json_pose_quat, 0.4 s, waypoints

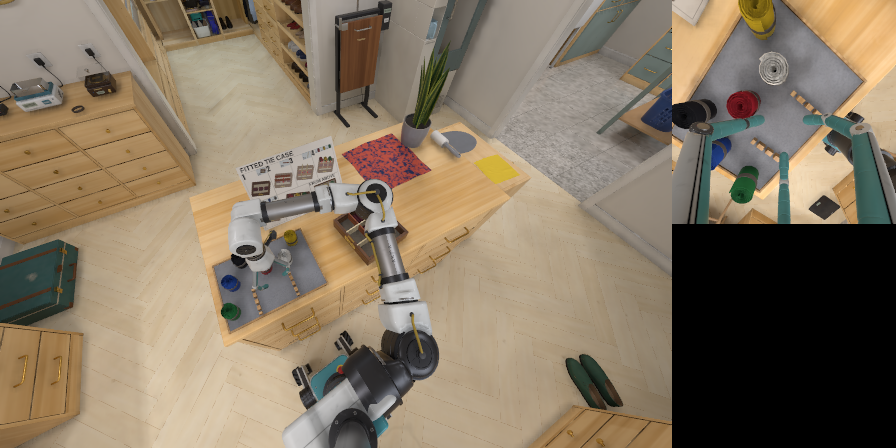R 483 -9 112, 0 0 -100, -100 -5 0, 68, tips 0 -40 199, 34 20 199, -35 20 199. Camera 125 -45 922, 43 -29 -85, -56 -83 0
{"arm": {"position": [0.483, -0.009, 0.112], "rotation": [0.001, 0.723, -0.690, 0.002], "gripper": 0.068, "thumb": [0.000, -0.040, 0.199], "index": [0.034, 0.020, 0.199], "middle": [-0.035, 0.020, 0.199]}}

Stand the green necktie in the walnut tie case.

{"arm": {"position": [0.474, 0.168, 0.105], "rotation": [-0.002, 0.723, -0.690, 0.001], "thumb": [0.000, -0.041, 0.199], "index": [0.035, 0.020, 0.199], "middle": [-0.035, 0.021, 0.199]}}
